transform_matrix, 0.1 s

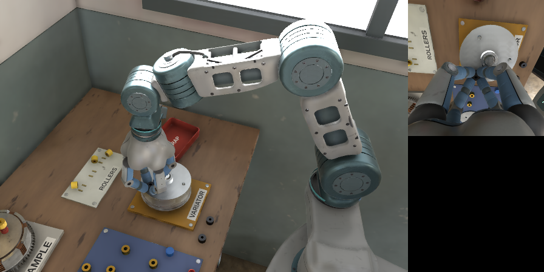R 486 26 89, 0 0 -100, -89 46 0, 12, tips 0 -16 156, 16 0 157, 0 16 157, -16 0 156. Camera 130 449 764, 34 -64 -69, -86 -52 5
matrix: -0.457 -0.890 -0.004 0.486 -0.890 0.457 0.001 0.026 0.001 0.004 -1.000 0.089; gripper: 0.012; thumb: 0.000 -0.016 0.156; index: 0.016 0.000 0.157; middle: 0.000 0.016 0.157; ring: -0.016 0.000 0.156

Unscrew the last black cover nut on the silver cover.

matrix: 0.032 -0.999 -0.004 0.486 -0.999 -0.032 -0.001 0.026 0.001 0.004 -1.000 0.090; gripper: 0.000; thumb: 0.000 -0.003 0.149; index: -0.005 0.000 0.145; middle: 0.000 -0.005 0.145; ring: 0.004 0.000 0.144
